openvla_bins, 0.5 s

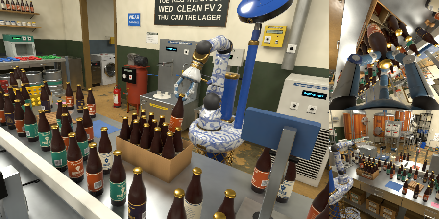R 88 -58 998, -39 92 11, -47 -10 -88, 20, tips 0 -17 145, 12 7 146, -21 11 146. Base. Camera 632, 5 -94 -34

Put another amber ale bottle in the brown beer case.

124 135 127 128 128 130 33 128 128 128 128 128 128 128 128 128 128 128 128
